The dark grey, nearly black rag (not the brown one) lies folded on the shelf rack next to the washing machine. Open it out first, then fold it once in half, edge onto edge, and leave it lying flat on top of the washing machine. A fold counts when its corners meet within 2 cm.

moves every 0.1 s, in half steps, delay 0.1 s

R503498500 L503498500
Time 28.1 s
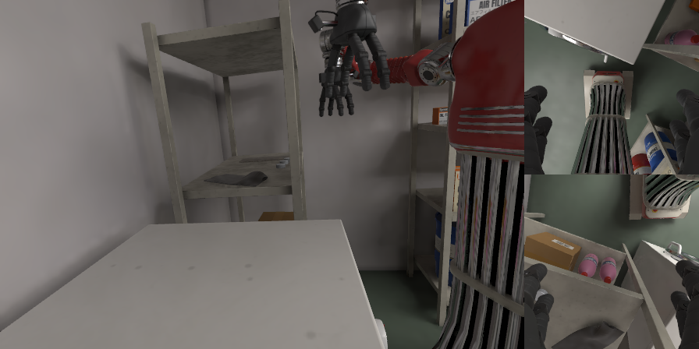C512 R563501494500600500523500403126t518426647i518574647m482574647r482426647e611464557 L547488396500600500477500597126t518574647i518426647m482426647r482574647e591441328

R501502502 L502502499
R500510500e497520500 L500510500e494522499
R500522500e494538499 L500524500e492542499
R502536499e494552499 L500536500e490554497
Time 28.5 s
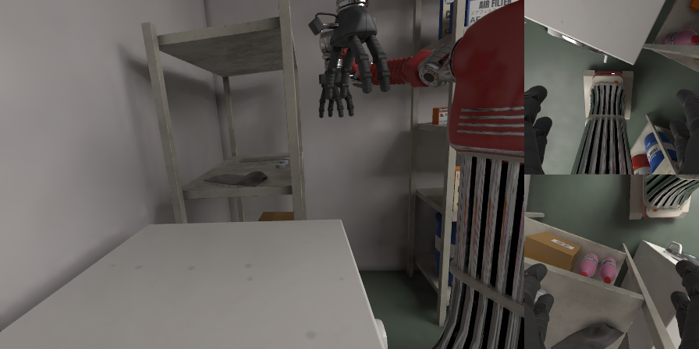C512 R563503494500600500523500403126t518426647i518574647m482574647r482426647e611465557 L547490396500600500477500597126t518574647i518426647m482426647r482574647e590443327

R500544500e494556499 L500544500e490560497
R502552499e496558501 L501552502e489564496
R503556500e497558500 L503556500e489564496
R501552502e497556500 L502552499e489560496
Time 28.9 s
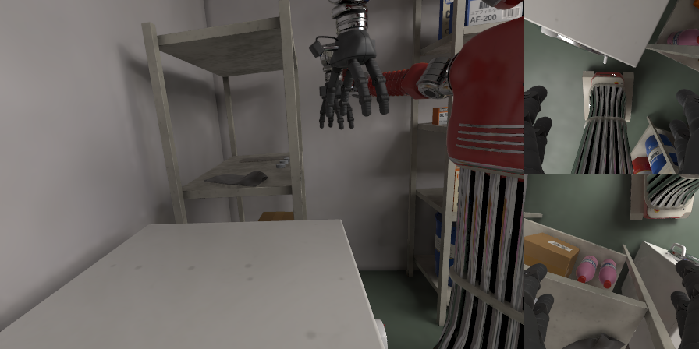C512 R563514494500600500523500403126t518426647i518574647m482574647r482426647e610477557 L547501396500600500477500597126t518574647i518426647m482426647r482574647e588456327

R500544500e496552501 L500544500e490556497
R502544499e494550499 L501542502e490556497
R503542500e496552501 L503542500e490554497
R501544502e497552500 L502546499e489556496
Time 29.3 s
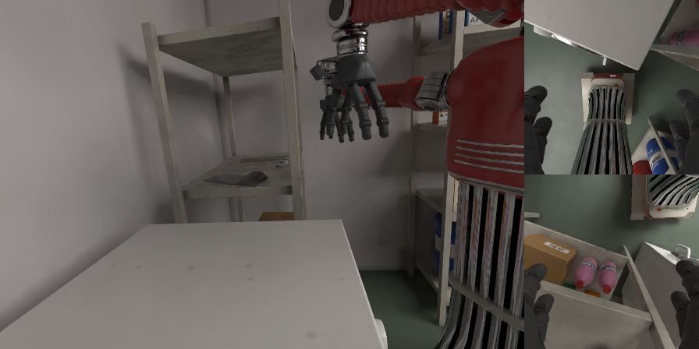C512 R563524494500600500523500403126t518426647i518574647m482574647r482426647e610488557 L547512396500600500477500597126t518574647i518426647m482426647r482574647e586468326

R501546502e497550500 L500546500e489556496
R500542500e497548500 L501542502e489554498
R502540499e497546500 L503538500e489552498
R503540500e497546500 L503540500e489552496
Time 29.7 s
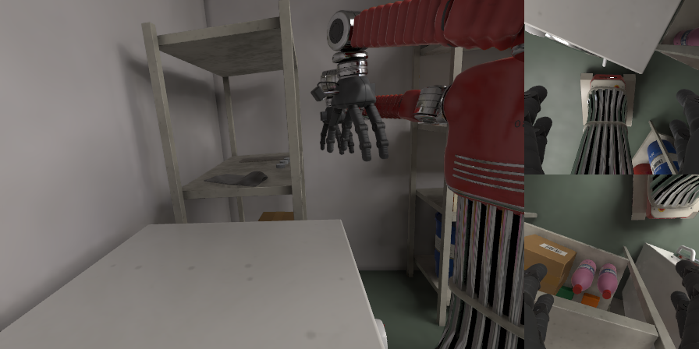C512 R563534494500600500523500403126t518426647i518574647m482574647r482426647e609499557 L547522396500600500477500597126t518574647i518426647m482426647r482574647e584480325

R503538500e497544500 L502538499e489550496
R503534500e497542500 L503532500e489548498
R503526500e494540499 L503524500e490544500
R501514502e496528498 L503512500e493530500
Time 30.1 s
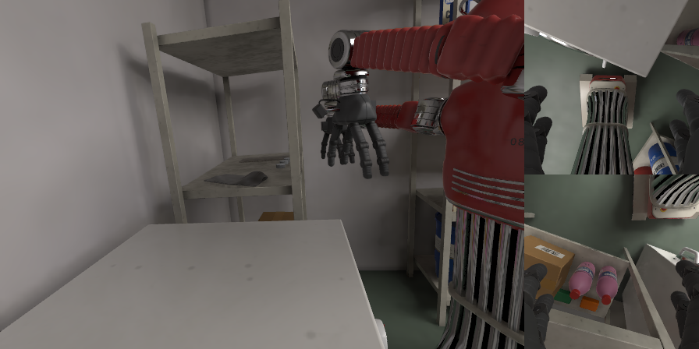C512 R563542494500600500523500403126t518426647i518574647m482574647r482426647e609508557 L547530396500600500477500597126t518574647i518426647m482426647r482574647e582490324

R503502500e499512498 L503502500e496514501
Re502500499
hold
hold
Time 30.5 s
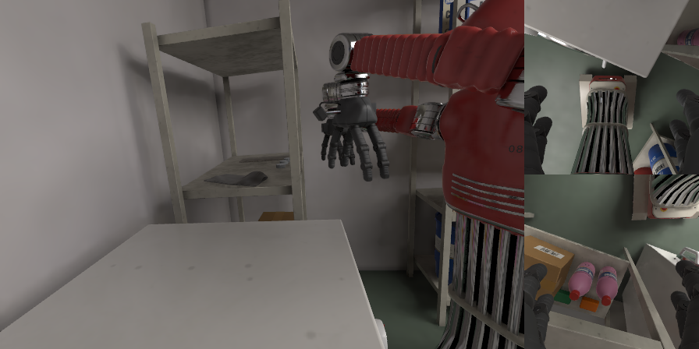C512 R563543494500600500522500403126t518426647i518574647m482574647r482426647e608512557 L547530396500600500477500597126t518574647i518426647m482426647r482574647e581494324

hold
R488496501500490500500t500503500i500498500m500498500r500502500 L500500483500502500500t500497500i500503500m500503500r500497500e509492486
R475492503500482500500t500506500i500494500m500494500r500506500 L498500464500504500500t500494500i500506500m500506500r500494500e517480470
R464490502500472500500t500509500i500491500m500491500r500509500 L494500445500506500500t500491500i500509500m500509500r500491500e532466452
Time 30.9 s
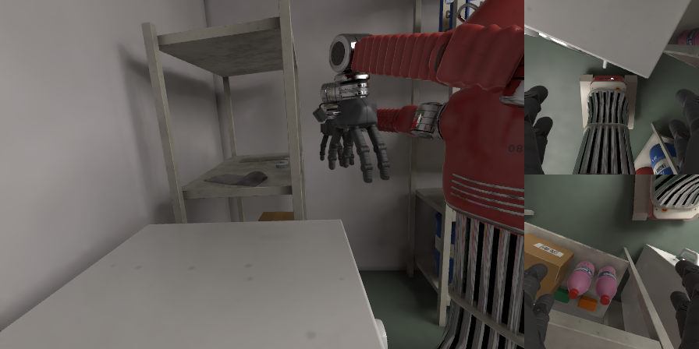C512 R561543495500600500527500404126t518428647i518572647m482572647r482428647e608512557 L547531394500600500478500598126t518572647i518428647m482428647r482572647e581493323

R457488502500466500500t500510500i500490500m500490500r500510500 L494500435500506500500t500490500i500510500m500510500r500490500e532474449
R452486503500464500500t500509500i500489500m500489500r500511500 L493500430500506500500t500490500i500511500m500511500r500489500
R450484502501462502500t500507500i500489500m500489500r500511500 L494500428500508500500t500493500i500511500m500511500r500489500
R448486504501462502500t500505500i500489500m500489500r500511500 L491502424500508500500t500495500i500511500m500511500r500489500
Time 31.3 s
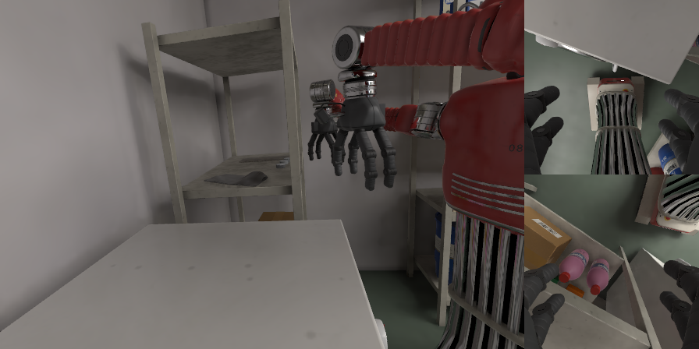C512 R552541495501600500549499413104t518440647i518560647m482560647r482440647e602509555 L545531380500600500483500599104t518560647i518440647m482440647r482560647e587489313

R449486505500462500500t500505500i500489500m500489500r500511500 L491502424500508500500t500495500i500511500m500511500r500489500
R451486504500462500500t500506500i500496500m500496500r500504500 L492500426500508500500t500494500i500511500m500511500r500489500
R451486504501462502500t500507500i500496500m500496500r500504500 L494500428498508501500t500493500i500511500m500511500r500489500
R451486504500462503500t500503500i500499500m500499500r500501500 L491500427498508501500t500492500i500504500m500504500r500496500
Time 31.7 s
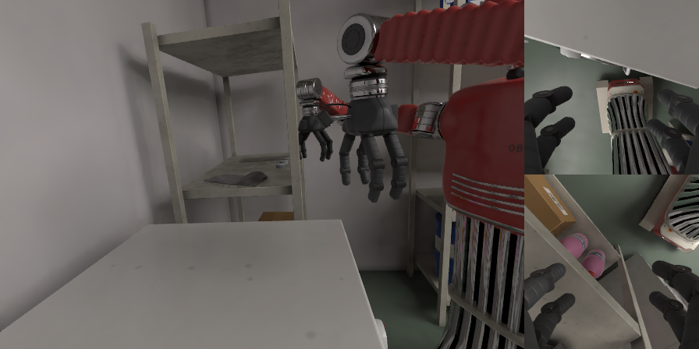C512 R541538496501600500572499430087t518447647i518549647m482549647r482451647e595507552 L543532364500600501489499599084t518553647i518453647m482453647r482547647e593492303

R451488504498462501500t500506500i500484499m500484499r500516499 L490502430500508500500t500491500i500505500m500505500r500495500e531498465
R450492502500462500500t500498500i500500499m500500499r500500499 L488502427500510500500t500491500i500504500m500504500r500496500e532488469
R450496502501462502500t500501500i500501500m500501500r500499500 L487502425500512500500t500500499i500505500m500505500r500495500e529494471
R451498504501462502500t500502500i500506500m500506500r500494500 L485502429500512500500t500487498i500524495m500524495r500476495e522504476
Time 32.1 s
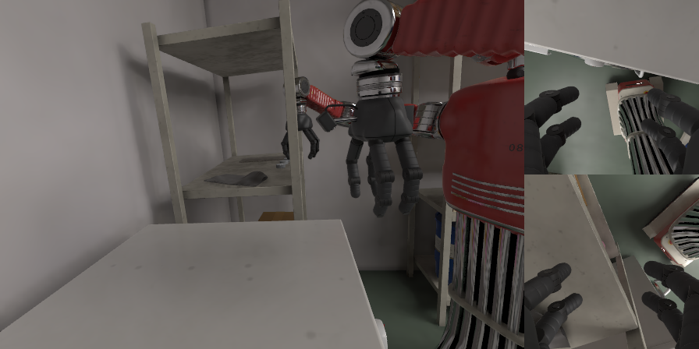C512 R530537497501600500588499453076t518450647i518543646m482543646r482457647e589505548 L540533348500600500496500600067t518543647i518459647m482459647r482541647e599492295

R451496504501462502500 L483500430498512501500t500499500i500501500m500501500r500499500
R451498504500462500500 L484504427498514501500t500495500i500503500m500503500r500497500
R451496501498462501500 L482504429500514500500t500502501i500489502m500489502r500511502
R451496501500462503500 L484502432500514500500
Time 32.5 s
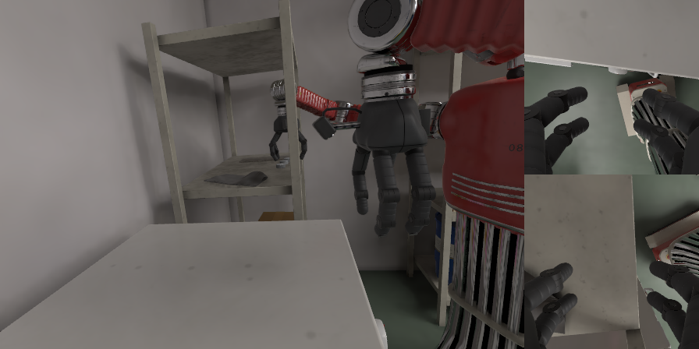C512 R519537498501600500598499480078t518453647i518547647m482547647r482453647e582504543 L536534333500600501506499600056t518538646i518467646m482467646r482533646e604494290

R451496504501462502500 L485500436498512501500
R451498504501462502500 L487500445498510501500
R450498502501462502500 L489502456499508498500
R450498502500462500500e473490470 L497500475
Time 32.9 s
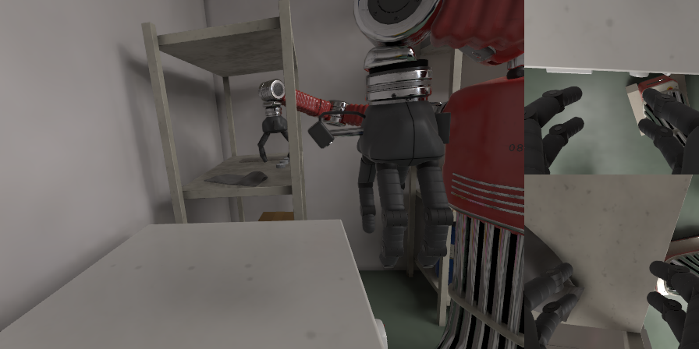C512 R508537498500600500600500507078t518453647i518547647m482547647r482453647e576503538 L533535320500600500514500599061t518539647i518462647m482462647r482538647e606496288

R450498502500462500500e471488467 L500498493
R448500504500462503500e468492467
R447504502500462503500e469498465
R445506503501462502500e467494459
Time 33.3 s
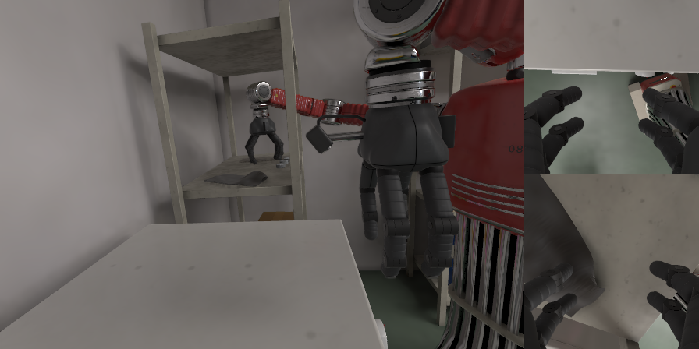C512 R498537499501600500595499532078t518453647i518547647m482547647r482453647e569501531 L532536318501600500515500599061t518539647i518462647m482462647r482538647e606496288

R445508503501462502500
R441508504501460502500
R442508503500462500500
R442508503500462500500 L503496500
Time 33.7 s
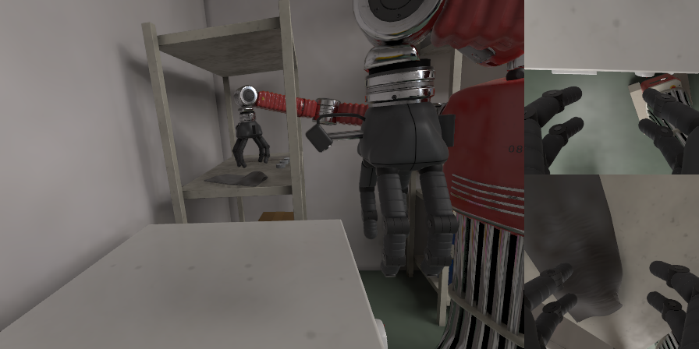C512 R484540499501600500580499560078t518453647i518547647m482547647r482453647e562500521 L532535318501600500515500599061t518539647i518462647m482462647r482538647e606496288

R445508503500464503500
R452506503500470503500
R464504502501476502500
R483500500
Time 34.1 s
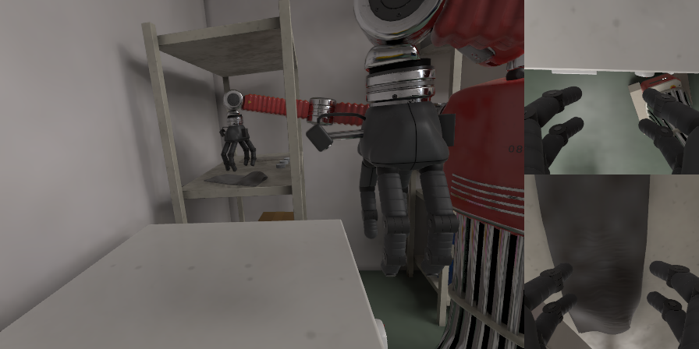C512 R474542500501600499565500576078t518453647i518547647m482547647r482453647e554499506 L532535318500600500515500599061t518539647i518462647m482462647r482538647e606496288

R496498501501496502500
hold
hold
hold
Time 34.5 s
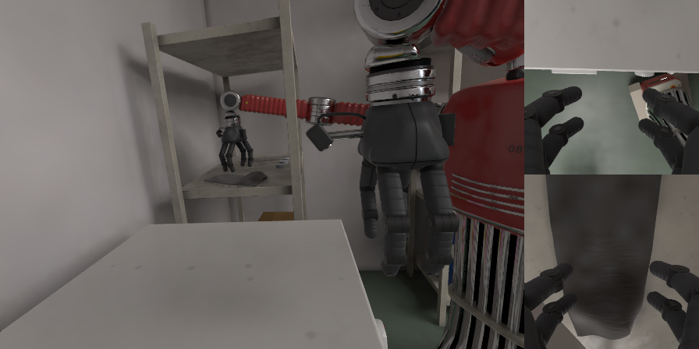C512 R471542500500600500561500579078t518453647i518547647m482547647r482453647e552499501 L532535318501600500515500599061t518539647i518462647m482462647r482538647e606496288

hold
R504494502
L503494500
R503494500
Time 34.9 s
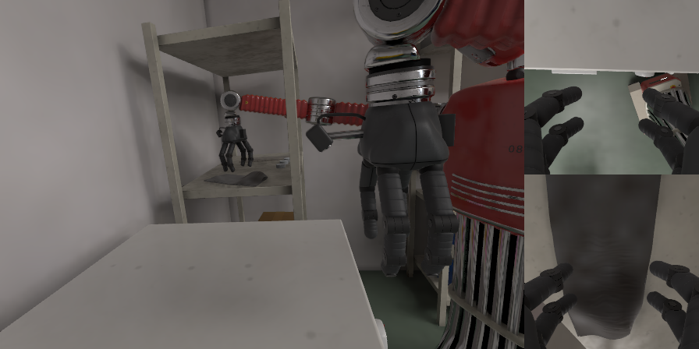C512 R471542500500600500561500579078t518453647i518547647m482547647r482453647e552499502 L532535318501600500515500599061t518539647i518462647m482462647r482538647e606496288

hold
hold
hold
R501508494
R500522487
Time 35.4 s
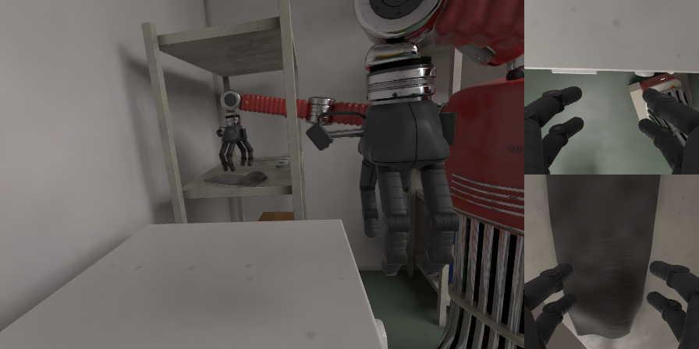C512 R471542500500600500561500579078t518453647i518547647m482547647r482453647e552499502 L532535318501600500515500599061t518539647i518462647m482462647r482538647e606496288

R499530486
R499528488500502500500
R500524493
R500522497
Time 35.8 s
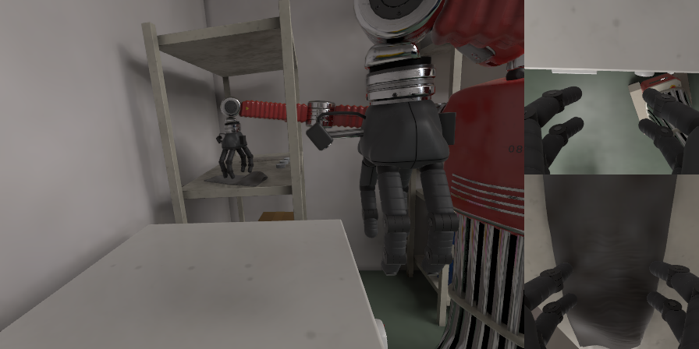C512 R471549497500600500562499579078t518453647i518547647m482547647r482453647e552502503 L532535318501600500515500599061t518539647i518462647m482462647r482538647e606496288

R501516502
R501512502
R503504500
hold
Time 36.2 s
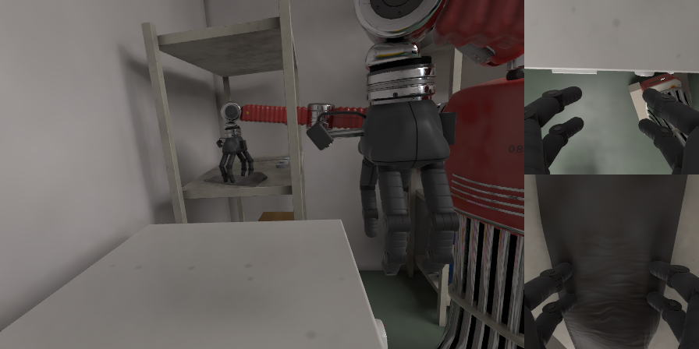C512 R471552497500600500562500579078t518453647i518547647m482547647r482453646e552504503 L533535318501600500515500599061t518539647i518462647m482462647r482538647e606496288

R501502502
Rt500500499
hold
hold
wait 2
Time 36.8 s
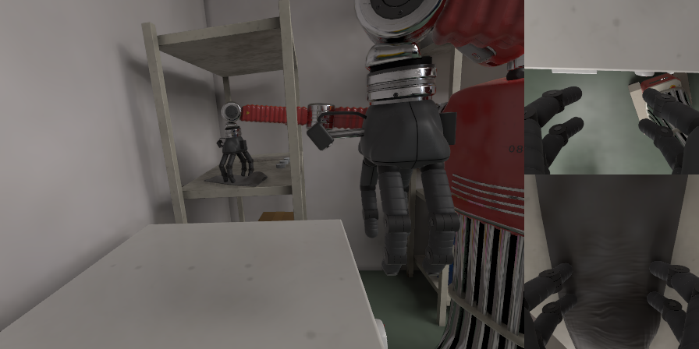C512 R471552497500600500562500579078t518453646i518547647m482547647r482453646e552504504 L533535318501600500515500599061t518539647i518462647m482462647r482538647e606496288

R505500504t500503501i500497500m500497500r500503501
R506500505500500500500t500511500i500484499m500484499r500516499
R506500508t500525496i500465493m500465493r500536493
R506500508t500538489i500449481m500449481r500554481
R506500505t500536488i500455480m500453480r500547480
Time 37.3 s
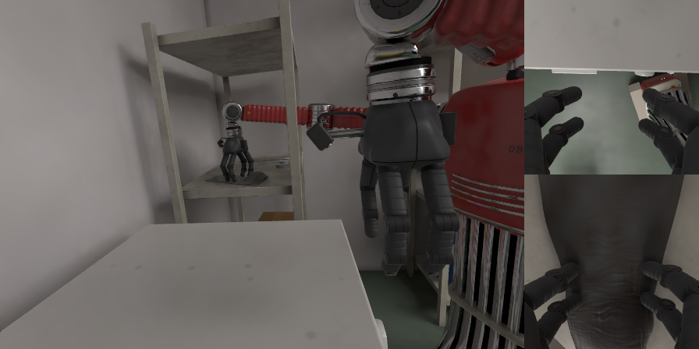C512 R471552498500600499562501579052t518464646i518533646m482534646r482465646e553504506 L532535318501600500515500599061t518539647i518462647m482462647r482538647e606496288

R506498505t500522492i500474488m500473488r500527488
R508496507t500502501i500498502m500493499r500506499
R508496507t500494505i500511508m500506506r500494506
R506496505t500483506i500525511m500521508r500479508
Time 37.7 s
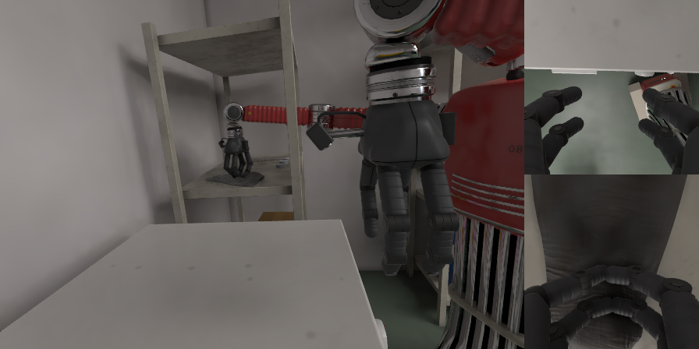C512 R472553499500600500562500579000t518490640i518501635m482505638r482495638e553504508 L532535318501600500515500599061t518539647i518462647m482462647r482538647e606496288

R505496506t500492505i500519510m500514508r500486508
R505496506t500494503i500515506m500513505r500486505
R506498505t500481503i500494499m500494499r500505500
R508500507t500496498i500456485m500456485r500543485
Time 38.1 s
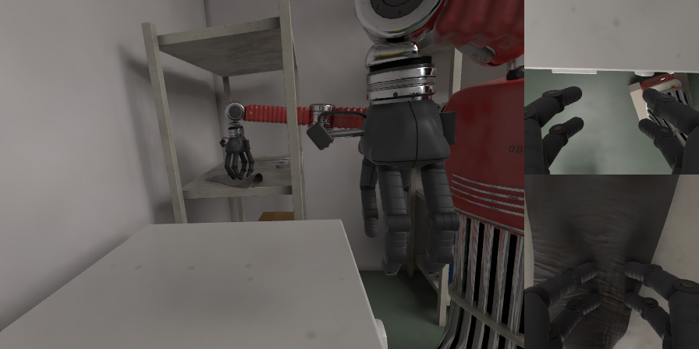C512 R473552500500600500562500579025t518479646i518520646m482521646r482480646e554504509 L532535318501600500515500599061t518539647i518462647m482462647r482538647e606496288

R508500507t500507495i500451480m500451480r500549481
R505500506t500512496i500471489m500470489r500530489
R505498506t500506500i500513505m500498497r500502497
R508500507t500503502i500535510m500516500r500485500
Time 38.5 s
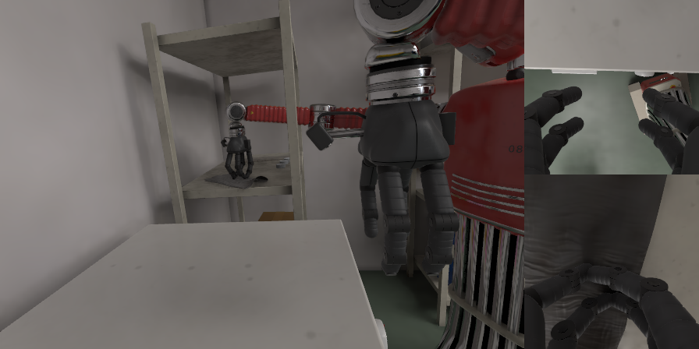C512 R474552501500600499562501579000t518475645i518485637m482505646r482495647e555505511 L532535318501600500515500599061t518539647i518462647m482462647r482538647e606496288

R508500507t500506502i500530509m500513500r500487500
R506498505t500502501i500522505m500512501r500484501
R505500506t500500501i500506502m500503501r500495501
R506500508t500502500r500500501
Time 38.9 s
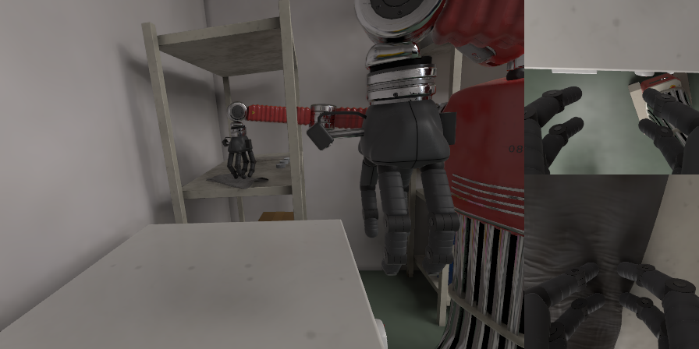C512 R475552503500600500562501579019t518480647i518516646m482517646r482483646e556505513 L533535318501600500515500599061t518539647i518462647m482462647r482538647e606496288

R506500508t500505498i500494498m500494498r500506498
R506500508t500518493i500477490m500477490r500523490
R508500507t500528486i500462477m500462477r500538478
R508498507t500530482i500460471m500461471r500540472
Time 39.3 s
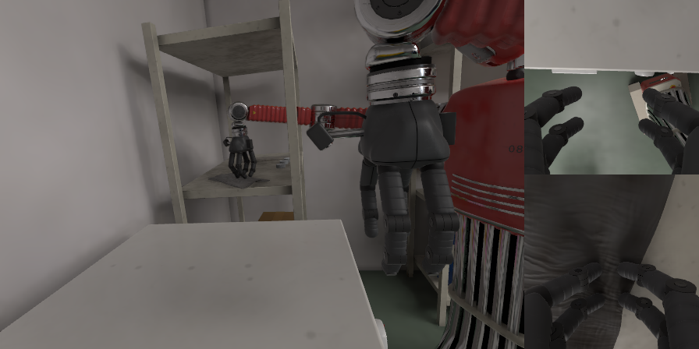C512 R476552504500600500562500579008t518486644i518510644m482511644r482488644e557505515 L532535318501600500515500599061t518539647i518462647m482462647r482538647e606496288

R506496505t500525485i500468476m500466475r500534476
Rt500493504i500510506m500508505r500491505
Rt500496504i500506506m500505505r500494505
Rt500497504m500504505r500496505
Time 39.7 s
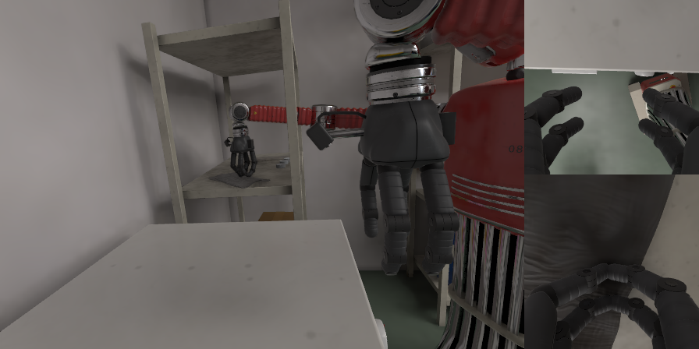C512 R477553505500600500562500579000t518492643i518503641m482505642r482494642e558505516 L532535318501600500515500599061t518539647i518462647m482462647r482538647e606496288

Rt500501502i500500502m500500502r500500502
Rt500503501i500497501m500497501r500503501
R503498500t500504500i500496500m500496500r500504500
R503490500t500505500i500495500m500495500r500505500
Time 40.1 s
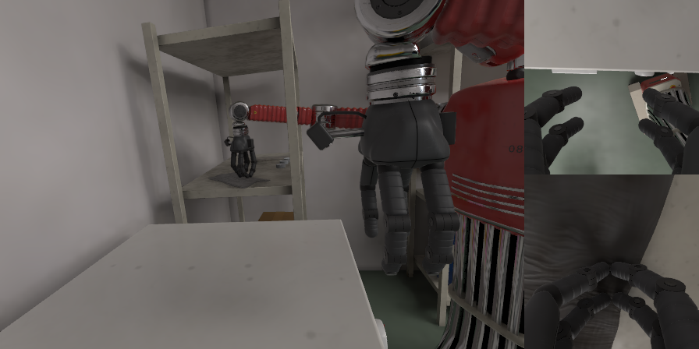C512 R477552505500600500562500579000t518491646i518507646m482508646r482491646e558505516 L532535318501600500515500599061t518539647i518462647m482462647r482538647e606496288

R501480502t500505500i500495500m500495500r500505500
R500466500t500506500i500494500m500494500r500506500
R502458499t500507499i500494499m500494499r500507499
R503462500t500513493i500481490m500483491r500517491
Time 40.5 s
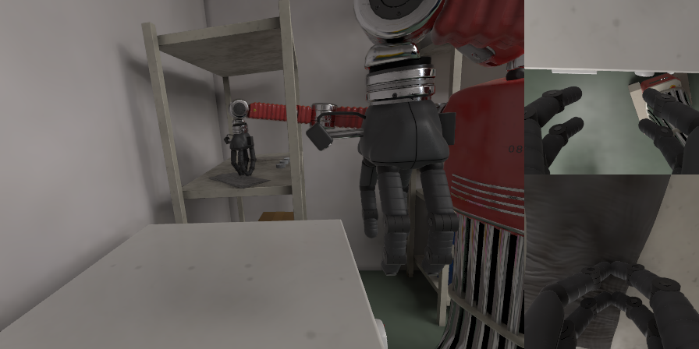C512 R477550505500600500562500579000t518493648i518506648m482506648r482493648e557503515 L532535318501600500515500599061t518539647i518462647m482462647r482538647e606496288

R503480500t500502498i500498497m500498498r500503498
hold
Rt500502499i500497498r500503499
Rt500518490i500474485m500475485r500526485
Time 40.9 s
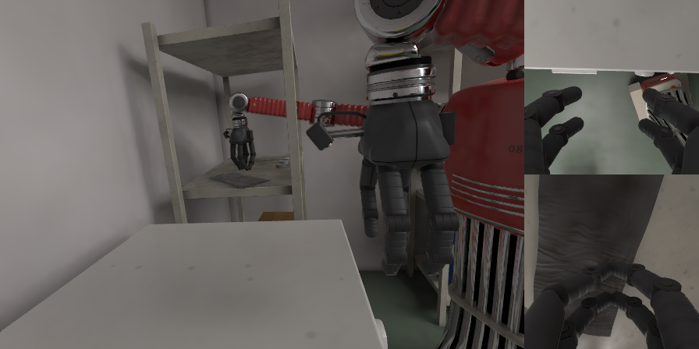C512 R477544505500600500562500579000t518494647i518507648m482506648r482493648e557501514 L532535318501600500515500599061t518539647i518462647m482462647r482538647e606496288

Rt500517491i500475486m500476486r500525486
Rt500512494i500482491m500483491r500517491
Rt500508496i500487494m500487494r500512494
Rt500502498i500495497m500495497r500505497
Rt500501499i500496498m500497498r500504498
Rt500502498i500495497m500496497r500505497
Rt500502499i500496498m500496498r500503498
R500496500500502500500t500488501i500510501m500510501r500489501
R499498498t500469502i500531502m500531502r500468502
R498498497500504500500t500464500i500541500m500541500r500459500
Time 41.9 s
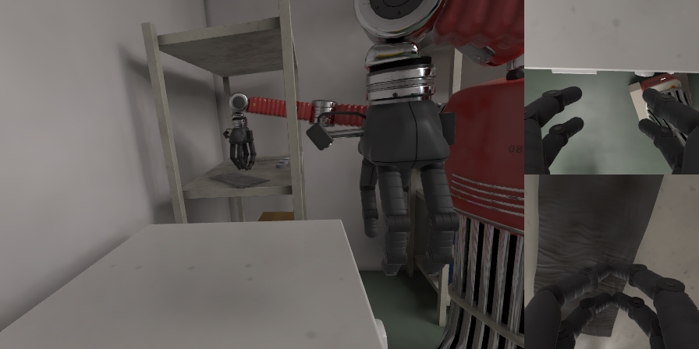C512 R477544505500600500562500578005t518488647i518510647m482510647r482490647e557501514 L532535318501600500515500599061t518539647i518462647m482462647r482538647e606496288

R498498497500506500500t500469499i500534499m500534499
R498498497500506500500t500484498i500519498m500519498
R496498495500506500500m500507499
R496498495i500502499
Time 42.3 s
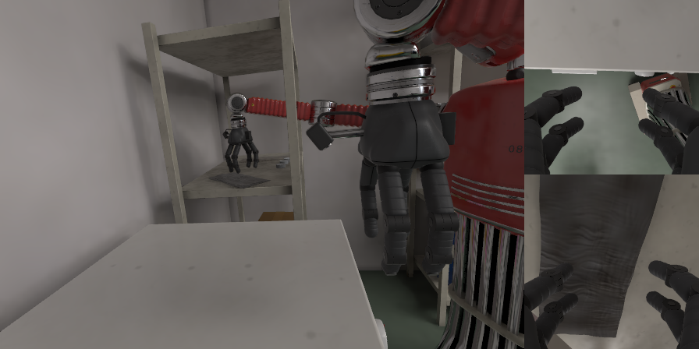C512 R476545504500600500565500576078t518453647i518547647m482547647r482453647e556501512 L532535318501600500515500599061t518539647i518462647m482462647r482538647e606496288

R496498495501506502500
R498498497501506502500t500501500r500501500
R498498497500506500500i500499500m500499500
R498500497500506500500
